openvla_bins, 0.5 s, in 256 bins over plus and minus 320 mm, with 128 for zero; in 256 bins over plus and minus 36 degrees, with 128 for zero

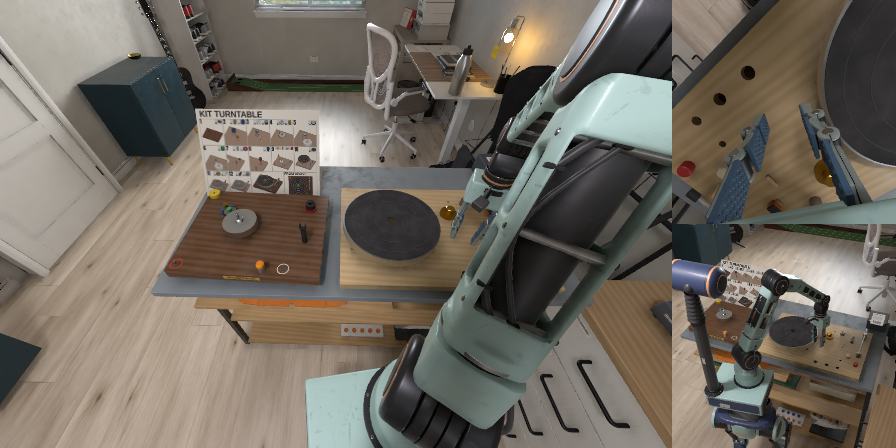R 351 27 687, 0 68 74, -89 -33 30, 42. Base. Camera 641, 0 -67 -74

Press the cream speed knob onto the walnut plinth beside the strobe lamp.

180 125 136 128 160 163 77 128 128 128
